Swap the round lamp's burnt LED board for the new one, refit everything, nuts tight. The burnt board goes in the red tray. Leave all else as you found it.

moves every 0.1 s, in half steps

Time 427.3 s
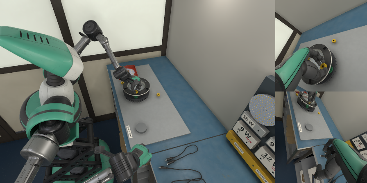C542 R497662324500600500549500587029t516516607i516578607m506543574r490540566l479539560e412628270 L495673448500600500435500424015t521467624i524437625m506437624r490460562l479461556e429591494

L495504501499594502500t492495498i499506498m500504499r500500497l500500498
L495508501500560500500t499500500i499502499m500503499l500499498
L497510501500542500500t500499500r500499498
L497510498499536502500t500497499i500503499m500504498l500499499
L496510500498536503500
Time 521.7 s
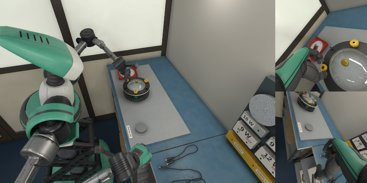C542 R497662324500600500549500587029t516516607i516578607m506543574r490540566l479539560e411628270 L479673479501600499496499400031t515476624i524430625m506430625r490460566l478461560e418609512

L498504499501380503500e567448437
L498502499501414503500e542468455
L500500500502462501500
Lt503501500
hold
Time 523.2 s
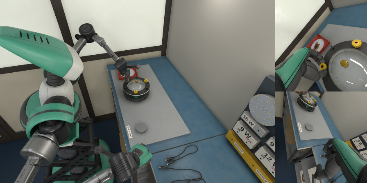C542 R497662324500600500549500587029t516516607i516578607m506543574r490540566l479539560e412628270 L479674478500600500481500402019t516470624i524437625m506435625r490460565l479461559e416601510

L495500497499620502500r500500497e389578567
L494500499499616502500t500489497m500508497r500500497l501500497
L495502501498614499500l500500498
L495502501498610499500r500500497l500500498
L495502501500604500500r500499497l500500498
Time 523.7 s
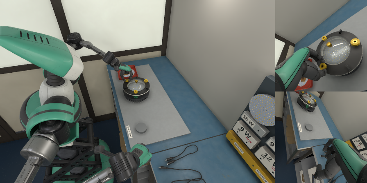C542 R497662324500600500549500587029t516516607i516578607m506543574r490540566l479539560e411628270 L478673478500600500405500469018t516469624i524437625m506435625r490460560l479460555e386622522

L496502502499600502500
L495502504497598501500r500499498l500499498
L495502504497596501500
L497502505497596501500r500499498
L499502506497598501500l500499499
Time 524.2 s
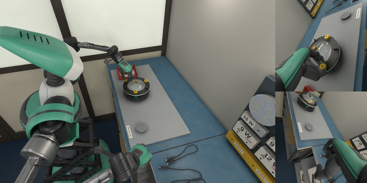C542 R497662324500600500549500587029t516516607i516578607m506543574r490540566l479539560e411628270 L478673479500600501417499556018t516468624i524437625m507435625r490458557l478459552e381627522

L500502504496602502500
L500502504498610503500t499489497r499499499l500499499
L501502505499616502500
L502502504499618502500
L505502503498620503500e612482471
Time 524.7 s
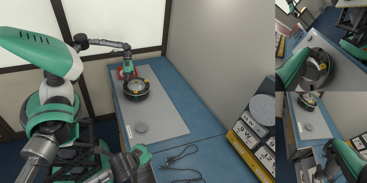C542 R497662324500600500549500587029t516516607i516578607m506543574r490540566l479539560e411628270 L478673480501600501504499600018t515468624i524437625m507435625r490457556l478458551e402621520

L505502503498620503500
L504500500501618503500e600482456
L503500499501618503500e583474453
L501500498501600503500
L501500498501556503500
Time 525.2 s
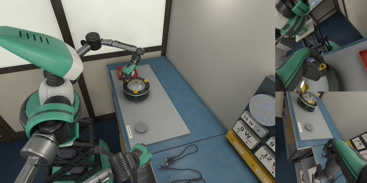C542 R497662324500600500549500587029t516516607i516578607m506543574r490540566l479539560e411628270 L479674480501600500585499552018t515469624i524437625m507435625r490457556l478458551e425616510

hold
hold
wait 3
L501500498
Lt501490497i499505499
Lt500492498m499506498
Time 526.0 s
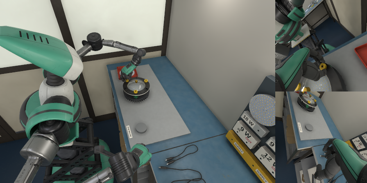C542 R497662324500600500549500587029t516516607i516578607m506543574r490540566l479539560e411628270 L479674480500600500592500539018t515469624i524437626m507435625r490457556l478458551e426616509

Lt500490497m499507498
Lt500488496i498506498
Lt500489497i499506498
Lt500496499i500502499m500503499
L501498498500498500500t500501500i501500500m500499500
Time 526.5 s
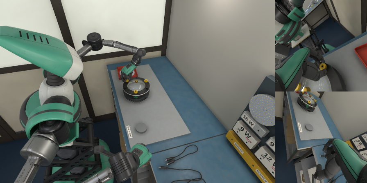C542 R497662324500600500549500587029t516516607i516578607m506543574r490540566l479539560e411628270 L479674480500600500592500539019t516470624i525437625m506435625r490457556l478458551e427616509

L499494497500462500500t500501500i500499500
L498492499501414498500t500502500i500498500m500498500e451500529
L499492502501386498500t500502500i499498500m500497500e428504539
L500494500499380497500t500504500i499495500m500495500e413508542
L498498499498380499500t500504500m500497500r500503503l500500503
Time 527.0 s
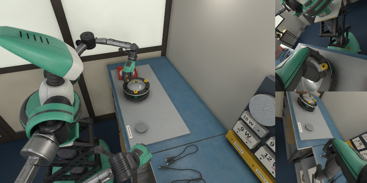C542 R497662324500600500549500587029t516516607i516578607m506543574r490540566l479539560e412628270 L479672479500600501541499591026t516473624i524433626m506431625r490457556l478458551e413617516

L498498499498380499500r500502506l501502505
L498500499501380498500r500501505l501503505e391524524
Re500504500 L498500499501382498500r500500503l501502504
L500498500500388496500m500499500r500500502l500500503e410528508
L500502500499394497500r500500502l500500502
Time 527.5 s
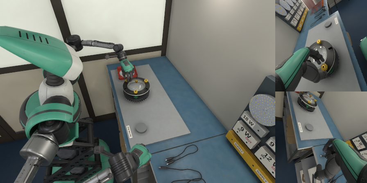C542 R497662324500600500549500587029t516516607i516578607m506543574r490540566l479539560e412628270 L479672479500600501431499572030t515476624i524430626m506431625r490460563l478461558e387624522

L503498499501400498500r500500502l500500502
L501502498500404500500r500500502
L501498498501404498500i500499500r500500502l501500501
L500500500501402498500r500500502
L502500501501400498500
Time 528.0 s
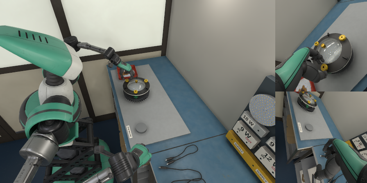C542 R497662324500600500549500587029t516516607i516578607m506543574r490540566l479539560e411627270 L479672479500600500400500490030t515476624i524432625m506430625r490460566l479461560e381626522

L503500499502394501500i500497500
L501500498502388501500i500498500e603440486
L500500500503382499500i500499500
L501498503503380499500i500501500e625434457
L500498500502380501500
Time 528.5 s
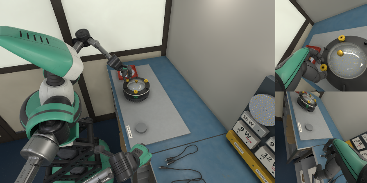C542 R497662324500600500549500587029t516516607i516578607m506543574r490540566l479539560e412628270 L479672479501600499459500409031t515476624i524430625m506430625r490460566l479461560e406613518

L500502500502380504500e606458446
L498508499502380504500e591458440
L500506500502380501500e571454437
L500504500502406501500
L500500500501452503500t501501500e524492479
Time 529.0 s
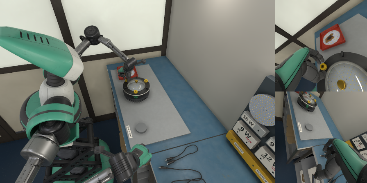C542 R497662324500600500549500587029t516516607i516578607m506543574r490540566l479539560e412628270 L479674479501600500552500415028t512474624i524430625m506430625r490460566l479461560e427603504

hold
Lt504503501
Lt504504501
Lt503498501i500504500m500504500
L503502499500502500500t502497500
L503502499500504500500i500504500m500504500
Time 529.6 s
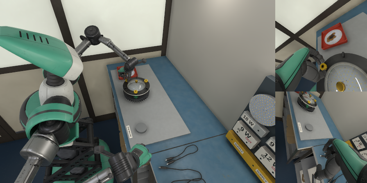C542 R497662324500600500549500587029t516516607i516578607m506543574r490540566l479539560e412628270 L479674479500600500553500415023t513472624i524433625m506433625r490460566l479461560e428603503

L500500500500506500500t502497500i500504500m500501500
L499500497500530500500t501498501i500504500m500499500
L500500496500574500500t501502501i500505500e468492519
L498500496499606502500t500498499i500502499m500503499
L495500497499618502500t501492497i499504498m500506498r500500497l500500498e424502543
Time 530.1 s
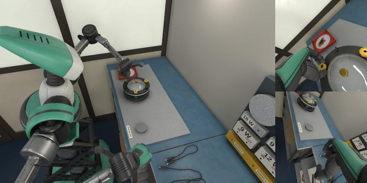C542 R497662324500600500549500587029t516516607i516578607m506543574r490540566l479539560e412628270 L479674478500600500519500402021t515471625i524436626m506432625r490460566l479461560e421602507

L495500497499620502500t501487496i499506498m500508498
L495500497499620502500t501489497r500500497l501500497e392562562
L495500497500618500500i499507498m500507498r500500497e378592563
L496500500498614499500l501499498
L495500501497610501500r500500497l500500498
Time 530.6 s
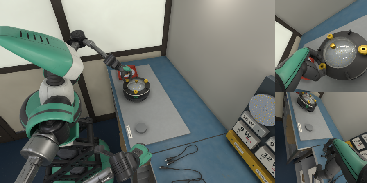C542 R497662324500600500549500587029t516516607i516578607m506543574r490540566l479539560e412628270 L479674478499600500415499447018t515468623i524436625m506434625r490460561l479460556e393618521

L495500501500606500500l500500498
L496502502498602499500r500499497l500500498
L496502502497598501500
L496502502497596501500r500499498l500499498
L498502503497596501500
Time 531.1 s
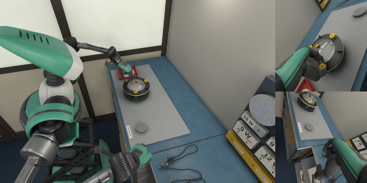C542 R497662324500600500549500587029t516516607i516578607m506543574r490540566l479539560e411628270 L478674479500600501404499529018t515468624i524436625m506434625r490459558l479460553e379628522

L498502503497598501500
L501502503499602502500t500490497r500499499l500499499
L501502503498610503500
L501504503498616503500
L502502501498618503500t498490497r500499499
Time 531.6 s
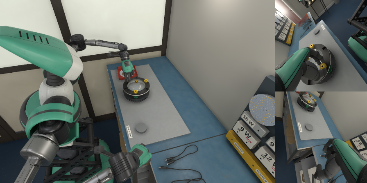C542 R497662324500600500549500587029t516516607i516578607m506543574r490540566l479539560e411628270 L478674480501600501478500598018t517468624i524436625m506435625r490458557l478459552e396622522

L503500502499620502500
L504500500499620502500e609482464
L504500500501620503500e602474456
L504500498501620503500
L502498497501608503500e570488460
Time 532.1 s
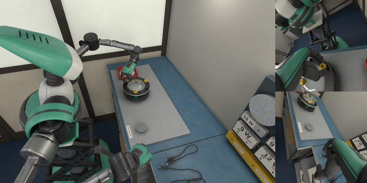C542 R497662324500600500549500587029t516516607i516578607m506543574r490540566l479539560e411628270 L479674480501600500570499571018t516468624i524436625m506434625r490457556l478458551e422618513

L502498497501564503500
L499498497501522503500
hold
hold
L501496498t499492498i499504499m500504499
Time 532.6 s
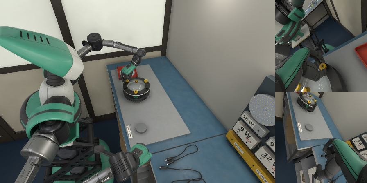C542 R497662324500600500549500587029t516516607i516578607m506543574r490540566l479539560e412628270 L479674480500600500592500539018t516469624i524437625m506435625r490457556l478458551e426617510

L501494498500492500500t500498500i500501500m500501500
L499492497501452498500t500501500i500499500m500499500
L499490497501406498500t500501500i500499500e447504532
L498492499500384500500t500502500i500498500m500498500e427504538
L499496502500380500500t500503500i500498500m500497500e412506539
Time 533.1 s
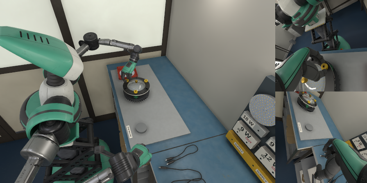C542 R497662324500600500549500587029t516516607i516578607m506543574r490540566l479539560e411628270 L479672479500600501557499582021t516470624i524435625m506433625r490457556l478458551e417618515

L499498502500380500500t500505500i500496500m500497500r500501502l500501501
L498500499499380497500r500501504l501503503
L498500499499380497500r500503505l501502505
L498498499499382497500t499502500i499499500r500501506
L500498500501388498500l500500503
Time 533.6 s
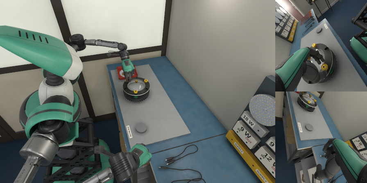C542 R497662324500600500549500587029t516516607i516578607m506543574r490540566l479539560e411628270 L479672479500600501451499587029t516475624i524431625m506431625r490460562l479461556e390623522

L501500498501396498500r500499503
L501500498499402497500r500500502l500500502
L501498498499404497500
L500498500500402500500
Re499500502 L500500500500402500500e523480500
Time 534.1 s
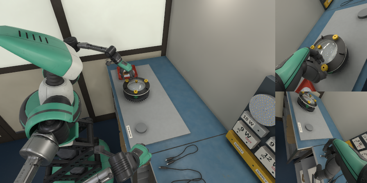C542 R497662324500600500549500587029t516516607i516578607m506543574r490540566l479539560e411628270 L479672479500600500403500523030t515476624i523431625m506431625r490460565l478461558e380627522

L502500501501400498500i501498500
L503498502503394499500e580462498
L502500501502386501500
L501500498502380501500r500500501l500500501e624440475
L500498500502380501500e625434457
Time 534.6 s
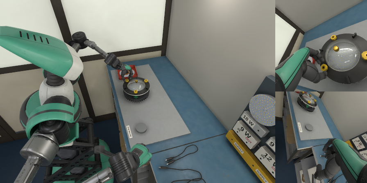C542 R497662324500600500549500587029t516516607i516578607m506543574r490540566l479539560e411627270 L479672479501600499435499424031t515476624i524430625m506430625r490460565l478461559e401616520

Re498504499 L500502500503380502500
L500506500503380502500e603454442
L498508499501380503500e584446436
L497504501501380503500e567450437
L498502499502414501500e542468455
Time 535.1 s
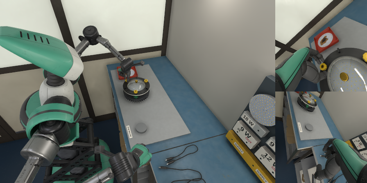C542 R497662324500600500549500587029t516516607i516578607m506543574r490540566l479539560e411628270 L479674479501600499539499408031t514476624i524430625m506430625r490460566l478461559e425603505

L500500500502462501500
Lt503502501
Lt504502501
Lm500501500
Lt503497500i499504500m500505500
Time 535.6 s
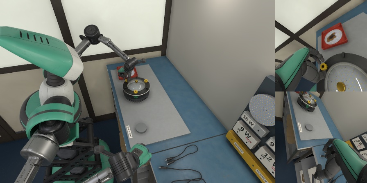C542 R497662324500600500549500587029t516516607i516578607m506543574r490540566l479539560e412628270 L479674479500600500554500416029t513474624i524430625m506431625r490460566l478461559e428601503

L503500499500504500500
Lt502497500i500504500m500505500
L502500501499506502500t501498501i500504500m500500501
L500500500499526502500t501498501i500504500m500499500
L499500497500554500500t501500500i500504500m500500499
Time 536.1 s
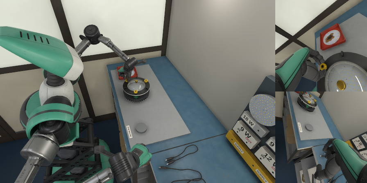C542 R497662324500600500549500587029t516516607i516578607m506543574r490540566l479539560e412628270 L479674479500600500545500411021t515471625i524435625m506434626r490460566l478461559e427601503

L499500497500572500500t500496499i500502500m500505499e467490518
L498500499500576500500t501490497i499504499m500508498r500500497l501500498
L497500498500576500500t501484494i498507497m500510496
L498500499500576500500t502483494i499508497m500510496r500500497l501499497
L499500497499576502500t501483495i499509497m499511496r500500497
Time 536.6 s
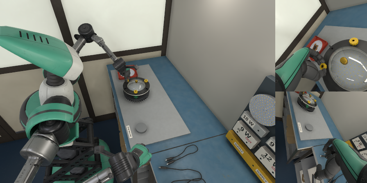C542 R497662324500600500549500587029t516516607i516578607m506543574r490540566l479539560e411628270 L479674478500600500478500403017t516468623i524436625m506435625r491460563l479461557e415602511

L498500496499576502500l501500498e434544542
L498500499500576500500r500500497l500500498e428564544
L497502501500576500500t501485495l500500498
L497500501500576500500r499500497l500500498
L498502499500576500500
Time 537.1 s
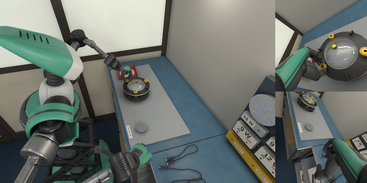C542 R497662324500600500549500587029t516516607i516578607m506543574r490540566l479539560e411628270 L479674478500600500419500441016t516468624i524437625m505436625r490460559l479460554e395616521

L498502499500576500500r500499498l500499498
L497502501499576502500
L497502501499576502500
L497502501497576501500t500484495r499499499l500499499
L497502501497576501500
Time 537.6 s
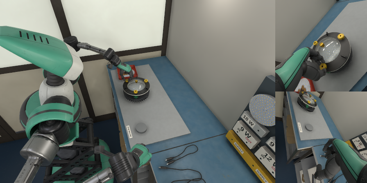C542 R497662324500600500549500587029t516516607i516578607m506543574r490540566l479539560e411628270 L478674479500600501400500501016t516468624i524437625m505436625r490459557l479459552e380627522

L499502502500576500500
L499502502500578500500r500499499
L499502502499578502500
L500502500499578502500
L500502500499578502500
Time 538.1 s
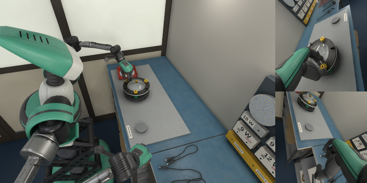C542 R497662324500600500549500587029t516516607i516578607m506543574r490540566l479539560e411628270 L478673479500600500424500566016t517468624i524437625m505437625r490458556l478458551e384626522

L499502502499578502500e555476497
L497504501499578502500t496483494m501509496
L498502499500564500500
L498502499500542500500
L497500501500486500500
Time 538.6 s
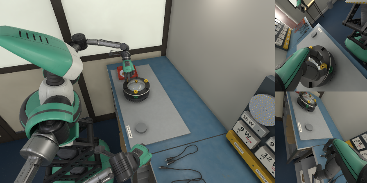C542 R497662324500600500549500587029t516516607i516578607m506543574r490540566l479539560e411627270 L479673479501600500480501598016t519468624i524437625m505437625r490458556l478458551e396621521

Lt494483494
hold
hold
hold
L500498500t497490497i499505499m500506498
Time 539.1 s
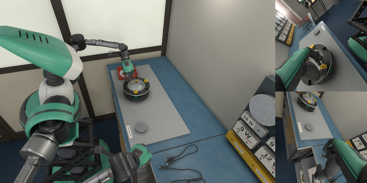C542 R497662324500600500549500587029t516516607i516578607m506543574r490540566l479539560e411627270 L479673480501600500468501595016t516468624i524437625m506437625r490458556l478458551e393622522

L500496500t499498500i500501500m500501500
L500494500500508500500t500501500i500499500m500499500
L500494500500514500500t500501500i500499500m500499500
L500500500501516503500t500502500i500498500m500498500
L499504497501516503500t500503500i500497500m500497500
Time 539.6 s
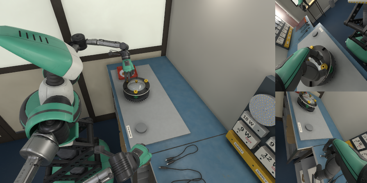C542 R497662324500600500549500587029t516516607i516578607m506543574r490540566l479539560e411627270 L479672479500600500476500597019t516469624i524436625m506435626r490458556l478458551e396622522

L499508497500516500500t500506500i500496500m500495500r500501502l500501501
L500510500500516500500t499506500i500496500r500501504l501503503
L500506500500510500500t499505500m501497500l501502505
Lt499502500r500501506
Lm501497501l500500502
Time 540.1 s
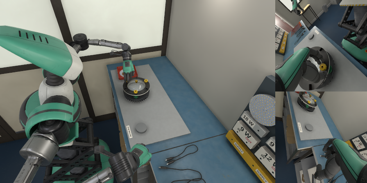C542 R497662324500600500549500587029t516516607i516578607m506543574r490540566l479539560e411627270 L478674479500600500487500599030t516476624i524431625m506432625r490459560l479461555e398622521

Lm500497501r500501505l500500502
Lt500497500i500502500m500501501l500500503
Lt500495500i500504500m500504500
L502502501i500504500
Lt500496500i500504500m500505500
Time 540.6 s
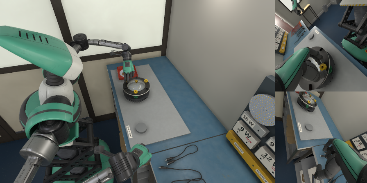C542 R497662324500600500549500587029t516516607i516578607m506543574r490540566l479539560e411627270 L479674479500600500487500599024t515473624i524433625m507434625r490460566l478461559e398622521

L500500500t500496500i500504500m499505500
Lt500501500i500504500m499499500
Li500505500
Lt500495499i499501500m500503499
Lt501488497i499504498m500507498r500499498l501500498
Lt501481495i498508497m500510497r500500497
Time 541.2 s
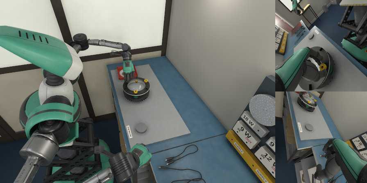C542 R497662324500600500549500587029t516516607i516578607m506543574r490540566l479539560e411627270 L479674479500600500487500599019t516471624i524438625m506437625r490460565l479461558e398622521

L500500500500502500500t501486496i499507497m500508497r500500497l501500497
L500500500500512500500i499506498r500500497e513488498
L500500500500524500500t500487496m499508497r500500497l501500498
L502500501500538500500r500500497l500500498
L501500503500546500500
